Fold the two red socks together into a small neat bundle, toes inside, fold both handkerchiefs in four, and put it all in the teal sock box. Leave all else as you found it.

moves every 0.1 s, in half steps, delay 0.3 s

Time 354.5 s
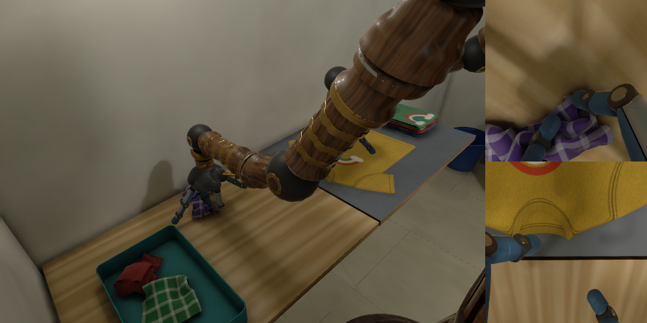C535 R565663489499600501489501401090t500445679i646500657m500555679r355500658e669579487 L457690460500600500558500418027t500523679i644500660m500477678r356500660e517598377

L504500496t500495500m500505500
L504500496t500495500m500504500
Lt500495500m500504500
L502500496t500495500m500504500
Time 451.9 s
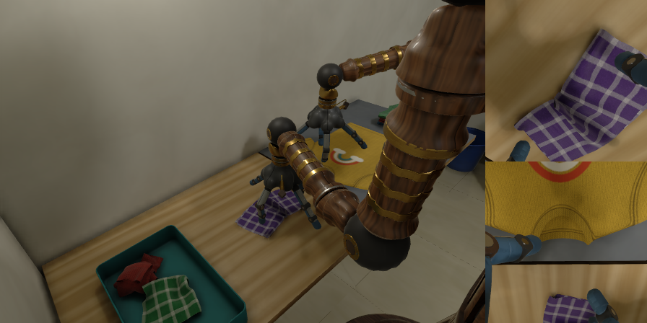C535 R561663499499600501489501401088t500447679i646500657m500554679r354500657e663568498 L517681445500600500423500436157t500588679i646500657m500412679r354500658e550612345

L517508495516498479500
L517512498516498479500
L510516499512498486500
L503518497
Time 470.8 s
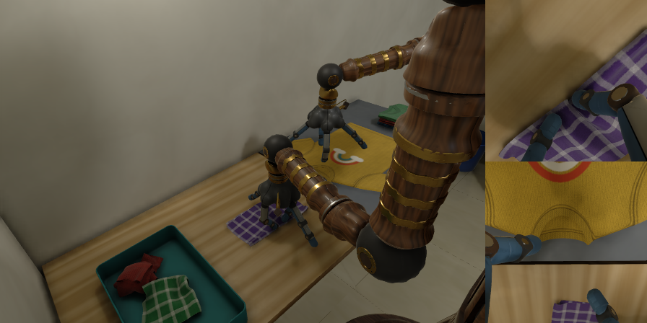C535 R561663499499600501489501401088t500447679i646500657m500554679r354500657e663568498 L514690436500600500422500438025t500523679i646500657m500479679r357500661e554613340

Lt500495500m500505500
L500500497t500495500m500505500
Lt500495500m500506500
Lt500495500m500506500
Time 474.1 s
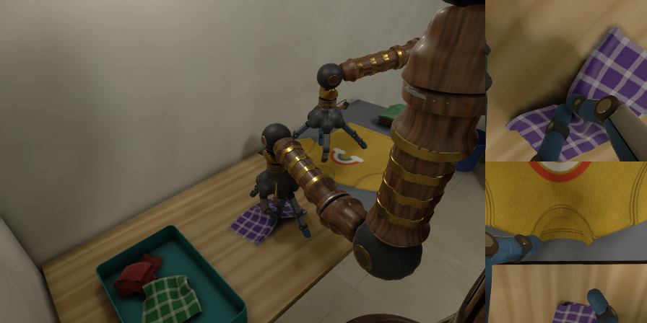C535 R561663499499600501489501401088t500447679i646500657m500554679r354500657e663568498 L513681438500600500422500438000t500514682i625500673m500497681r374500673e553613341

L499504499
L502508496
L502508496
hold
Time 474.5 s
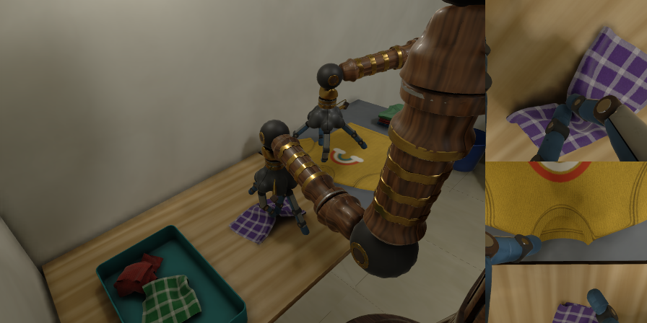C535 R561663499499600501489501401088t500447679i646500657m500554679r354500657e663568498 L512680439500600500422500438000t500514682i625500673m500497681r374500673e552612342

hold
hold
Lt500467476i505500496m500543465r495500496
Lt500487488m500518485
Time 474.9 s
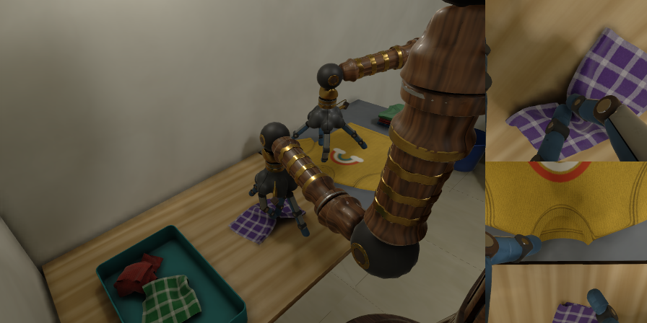C535 R561663499499600501489501401088t500447679i646500657m500554679r354500657e663568498 L512681439500600500422500438000t500514682i625500673m500497681r374500673e552612342

Lt500510496i514500490m500483499r487500490
Lt500520500i522500483m500471500r478500483
Lt500521501m500463502
Lt500511501i511500491m500479500r486500489
Lt500501499i505500496m500493499r495500496
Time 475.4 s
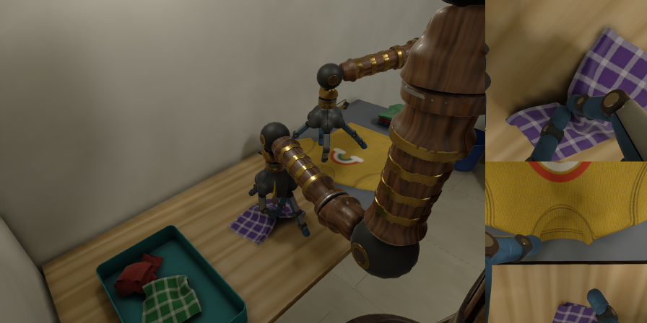C535 R561663499499600501489501401088t500447679i646500657m500554679r354500657e663568498 L512681439500600500422500438006t500518677i631500670m500493678r371500671e552612342

Li502500498m500501499
hold
Lm500501500
L499498499r498500498
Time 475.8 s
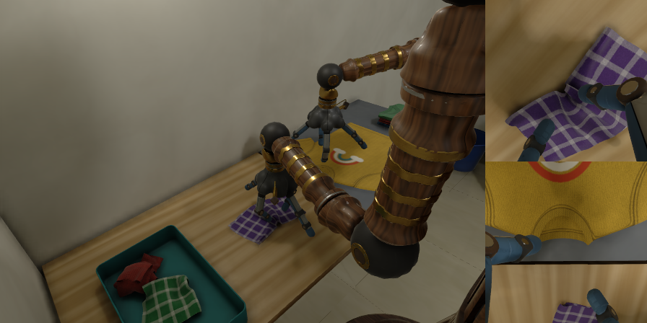C535 R561663499499600501489501401088t500447679i646500657m500554679r354500657e663568498 L512681439500600500422500438048t500534679i645500658m500466679r354500657e552612342

L499496499i503500497
L499496501
L497494503
L491490508
L483484519
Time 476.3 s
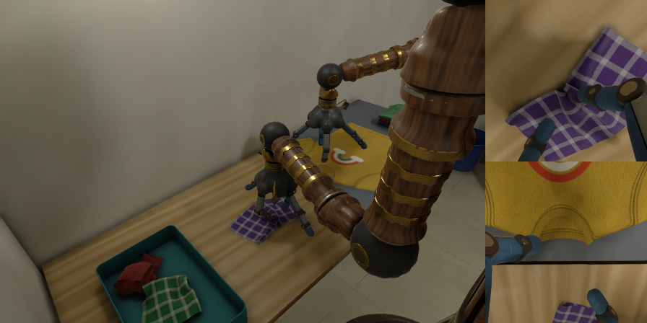C535 R561663499499600501489501401088t500447679i646500657m500554679r354500657e663568498 L512681439500600500422500438047t500533679i644500660m500467679r356500659e552612342

L477488528
L475496529
L477500525
L483500517
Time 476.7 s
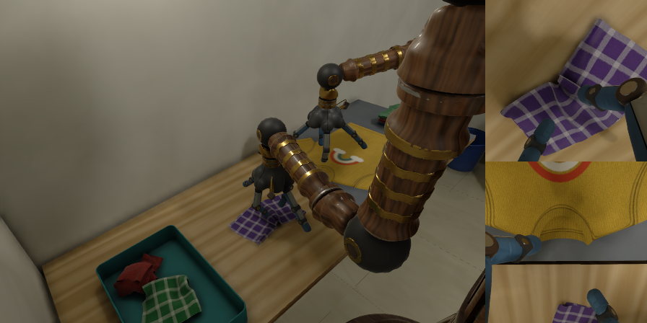C535 R561663499499600501489501401088t500447679i646500657m500554679r354500657e663568498 L510679442500600500422500438047t500533679i644500660m500467679r356500659e549612345

L491500508
hold
hold
hold
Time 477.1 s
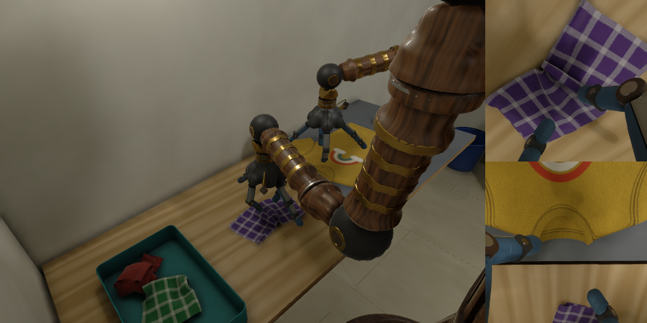C535 R561663499499600501489501401088t500447679i646500657m500554679r354500657e663568498 L505679447500600500422500438047t500533679i644500660m500467679r356500659e544611350

L499508499500502500500t500495500i502500498m500505500r498500498
L496520498t500493497i501500499m500511495r499500499
L496532498500504500500t500499500i503500497m500502500r498500498
L496538498501504501500t500496499i503500497m500506498r498500498
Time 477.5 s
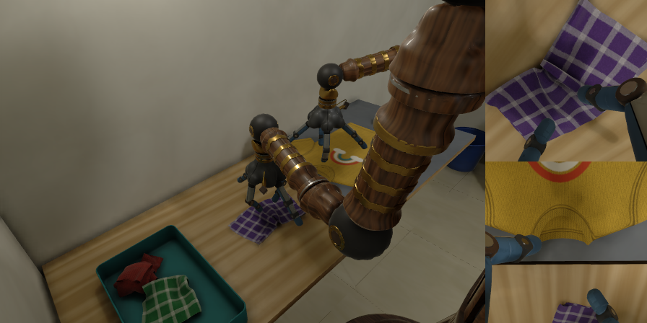C535 R561663499499600501489501401088t500447679i646500657m500554679r354500657e663568498 L505679448500600500422500438046t500533679i644500660m500467679r356500659e544611351

L497536497501504501500t500487494i499500500m500517491r501500501
L499528496t500499500i503500497m500501500r497500497
L500516497t500497499i501500499m500506498r501500500
L501508499i498500502m500500501r506500504
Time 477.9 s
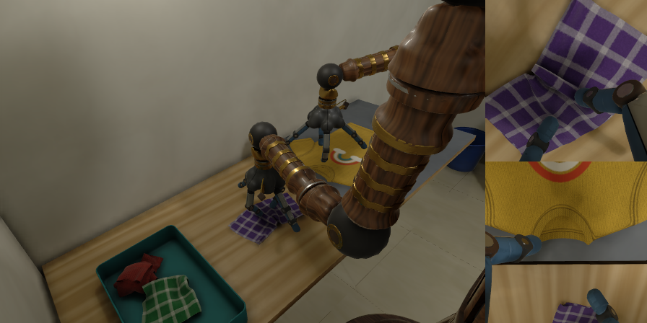C535 R561663499499600501489501401088t500447679i646500657m500554679r354500657e663568498 L504686448500600500420500440032t500526677i642500661m500475677r357500661e544611351

Lt500498500i494500505r508500506
Lt500501501i494500505m500499501r505500504
Lt500503502m500496503
Li499500500r496500497
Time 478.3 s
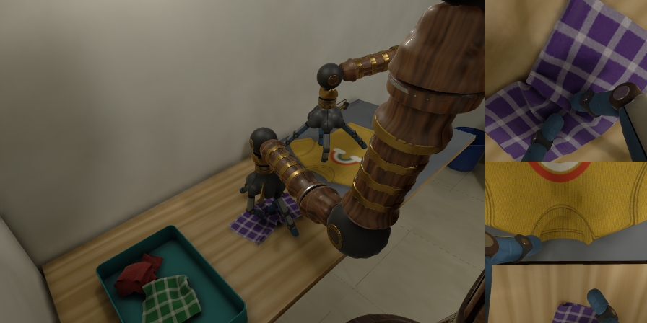C535 R561663499499600501489501401088t500447679i646500657m500554679r354500657e663568498 L505690448500600500419500441019t500521675i638500665m500482674r365500667e543611351

Li504500497m500496502r495500496
Lt500501501i507500495r494500495
Lt500501501i509500493m500497501r492500494
Lt500501501i508500494m500498501r491500493
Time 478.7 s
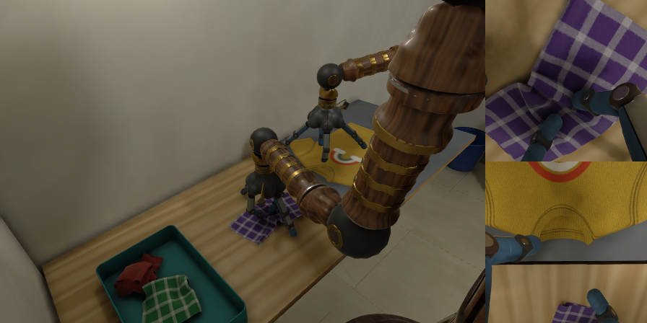C535 R561663499499600501489501401088t500447679i646500657m500554679r354500657e663568498 L505690448500600500419500441024t500523677i630500670m500479676r368500669e544611351

Li506500495r491500493
Lt500501500i506500495m500498501r494500495
Lt500496498m500506498
L499500499t500486492i502500498m500520489r499500499
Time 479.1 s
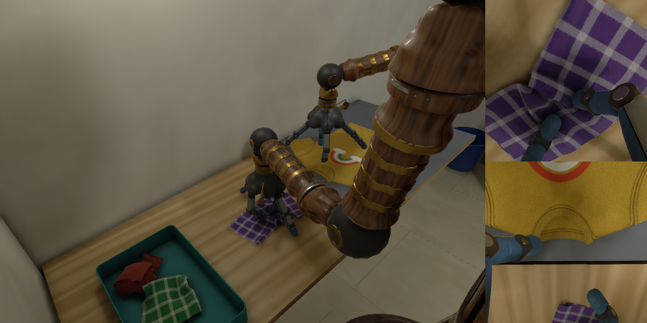C535 R561663499499600501489501401088t500447679i646500657m500554679r354500657e663568498 L505690448500600500419500441027t500524678i637500665m500477677r363500665e544611351

Lt500477486i499500501m500533478r503500502
Lt500477485i495500503m500532476r505500504
Lt500485490i495500504m500521484r506500504
Lt500484490i495500504r504500503
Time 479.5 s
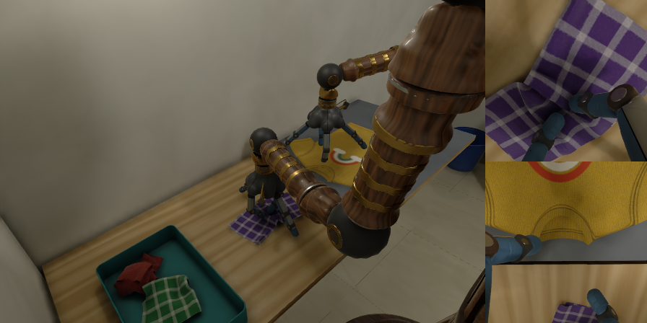C535 R561663499499600501489501401088t500447679i646500657m500554679r354500657e663568498 L504690448500600500419500441006t500515673i638500664m500489671r361500664e543611351

Lt500482488i492500505m500521485r503500502
L500498497t500479487i496500503m500523484r505500503
Lt500477486i497500502m500524484r502500502
Lt500475485i497500502m500526482r503500502
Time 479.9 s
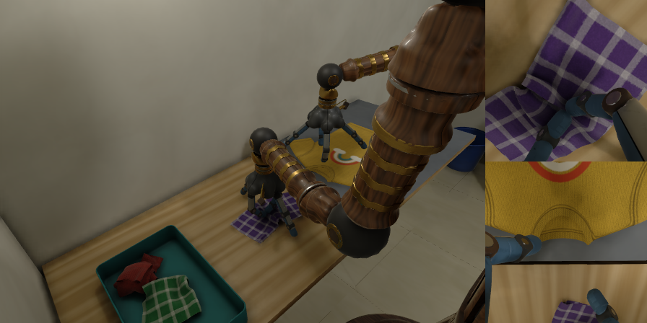C535 R561663499499600501489501401088t500447679i646500657m500554679r354500657e663568498 L504690448500600500419500441000t500513674i632500669m500496667r368500669e543611351

L500498497t500474483i499500500m500528479r504500502
Lt500473481m500529477r503500502
Lm500530476r502500501
Lt500473480m500530475r502500501
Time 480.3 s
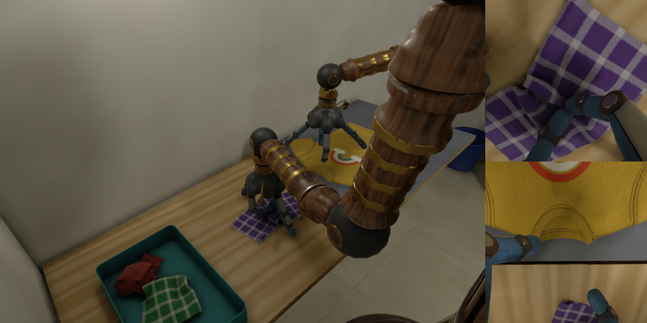C535 R561663499499600501489501401088t500447679i646500657m500554679r354500657e663568498 L504690448500600500419500441000t500512677i625500674m500496671r372500672e543611351

hold
Lr502500501
Lr502500501
Lr502500501
L499498496r502500501
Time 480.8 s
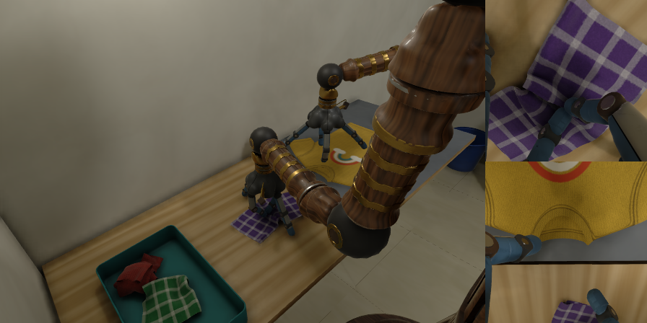C535 R561663499499600501489501401088t500447679i646500657m500554679r354500657e663568498 L504689448500600500419500441000t500511677i623500675m500496673r378500675e543611351

L499494496
L500490497r502500501
L501484499
L500474497t500477482
L500466497r501500500
L500460497t500476482
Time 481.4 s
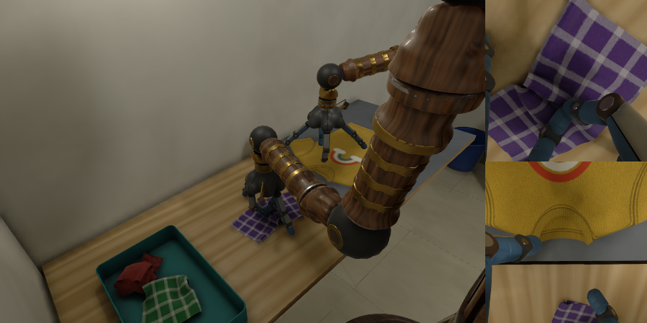C535 R561663499499600501489501401088t500447679i646500657m500554679r354500657e663568498 L504688448500600500419500441000t500508675i623500675m500497672r380500675e544611351

L500464497t500505503i515500490m500490507r487500492
L499476499t500501503i523500482m500494507r473500482
L499486499
Lt500496501m500501503r486500489
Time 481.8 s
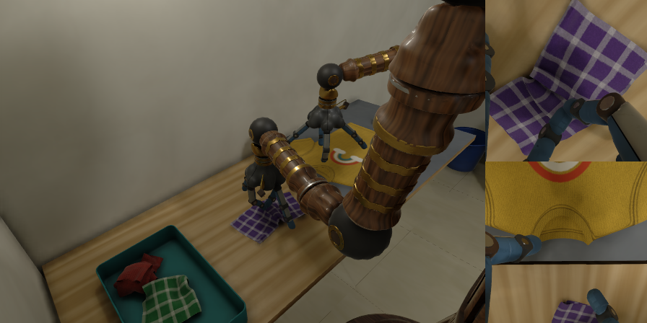C535 R561663499499600501489501401088t500447679i646500657m500554679r354500657e663568498 L505681448500600500419500441000t500509676i623500675m500497672r381500676e544611351

Lt500495500m500503500
Lt500490494i505500496m500516490r501500500
Lt500478485i501500499m500533476r506500505
Lt500485490i492500506m500524484r508500506
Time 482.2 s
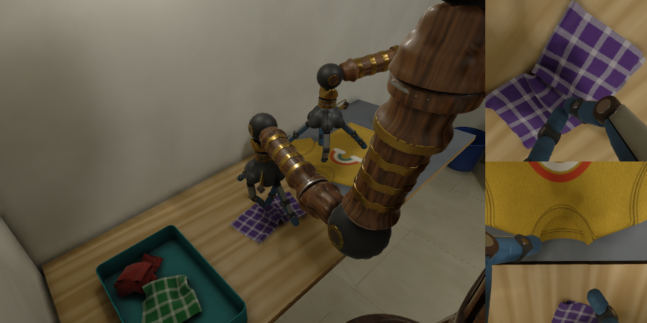C535 R561663499499600501489501401088t500447679i646500657m500554679r354500657e663568498 L504678448500600500419500441000t500509679i640500663m500491680r355500659e544611351

Lt500489493i489500508m499518488
L506498497501500499500t500500497i496500503m499505494r501500501
L513498499503498497500t500518501i507500495m500483500r495500496
L525500501504498496500t500530503i512500490m500473501r492500494
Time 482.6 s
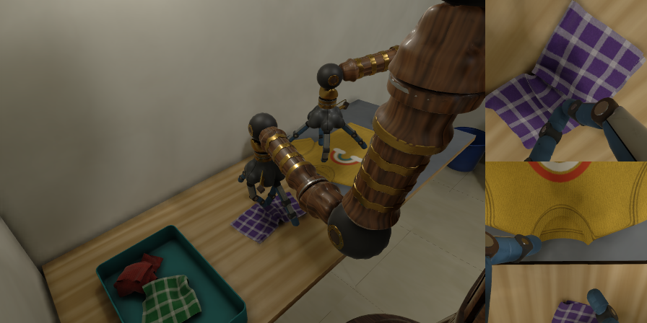C535 R561663499499600501489501401088t500447679i646500657m500554679r354500657e663568498 L504678448500600500419500441000t500507678i637500665m501494679r361500663e544611351

L535500502504498493500t500525502i510500491m500472503
L541500502506498492500
L542500501506496492500t500502499
L544500502506496492500
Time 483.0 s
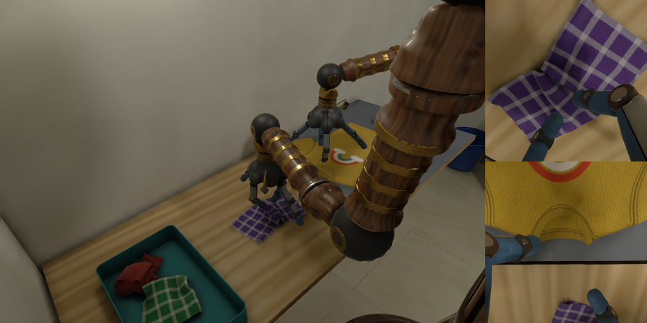C535 R561663499499600501489501401088t500447679i646500657m500554679r354500657e663568498 L509678449502600502420503440034t500530680i642500661m500476678r356500659e545611350

L541500502506498492500
L541500502506498492500m500500499
L542500501506496492500t500499500m500501500
L542500501507496490500m500501500
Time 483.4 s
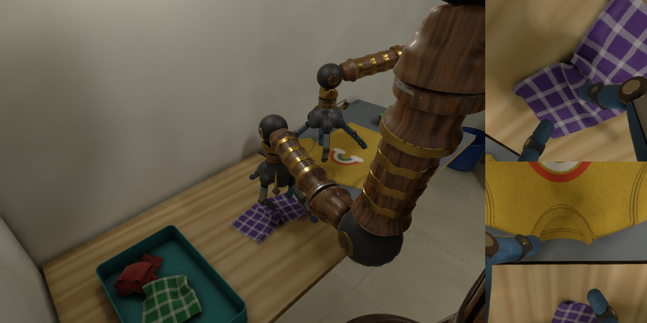C535 R561663499499600501489501401088t500447679i646500657m500554679r354500657e663568498 L518678450508600506422510438052t500536679i646500657m500464679r354500658e547612347

L541504502507496493500
L537510501506498494500
L533518499504500496500
L524526496
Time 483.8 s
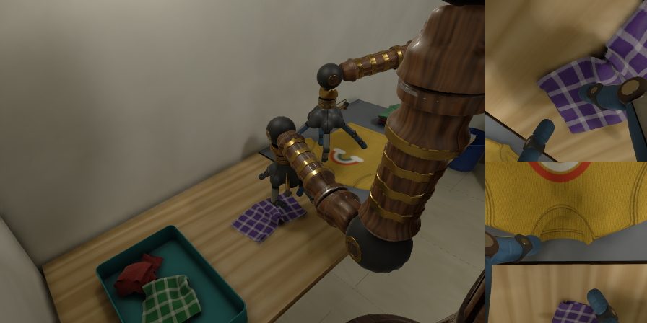C535 R561663499499600501489501401088t500447679i646500657m500554679r354500657e663568498 L527679451514598511425517437051t500535679i646500657m500465679r354500658e550612344

L518530496501500499500
L510526496
L506520497
L503514497
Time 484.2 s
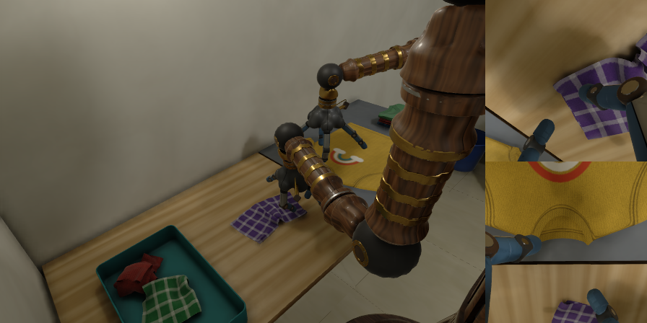C535 R561663499499600501489501401088t500447679i646500657m500554679r354500657e663568498 L534684451516598513425520437050t500535679i646500657m500465679r354500658e553612342

L503508500
L503502506
L505500509
L508500514
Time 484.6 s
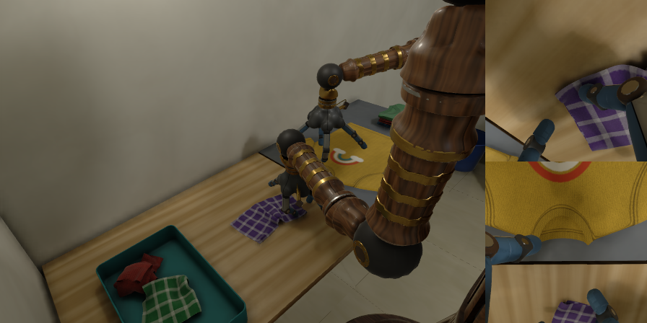C535 R561663499499600501489501401088t500447679i646500657m500554679r354500657e663568498 L535688451516598513425521437050t500534679i646500657m500465679r354500658e553613342

L511500520
L512500521t500501500
L512500521
L511500517
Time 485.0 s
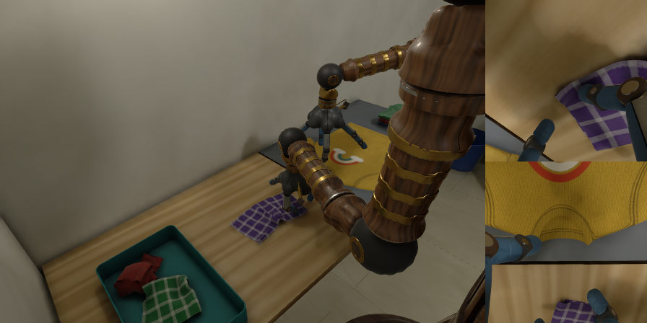C535 R561663499499600501489501401088t500447679i646500657m500554679r354500657e663568498 L537688454516598513425521437050t500534679i646500657m500465679r354500658e552612343

L507496513
L506488506
L500478500
L489464494499500501500
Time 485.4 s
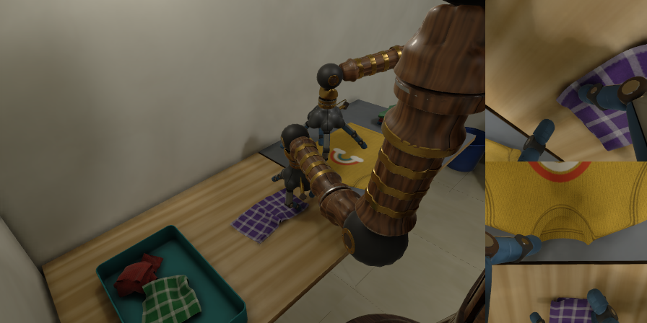C535 R561663499499600501489501401088t500447679i646500657m500554679r354500657e663568498 L539688459516598513425520437050t500534679i646500657m500465679r354500658e550612347

L473460490497498503500
L452466482494498506500
L434478477491498511500
L423484474490498513500
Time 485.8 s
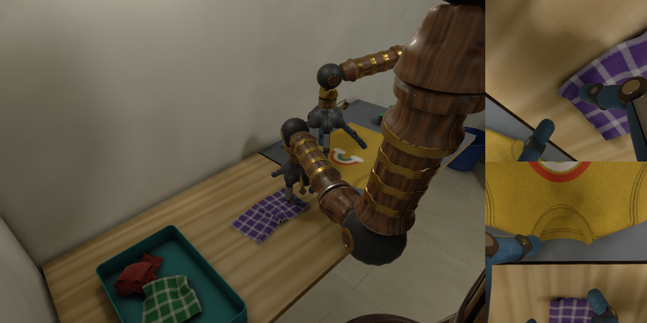C535 R561663499499600501489501401088t500447679i646500657m500554679r354500657e663568498 L538682459515598512425520436050t500535679i646500657m500465679r354500658e549612348

L419486473490498513500
L421486473490496513500
L430488473491496511500
L450492479491498508500
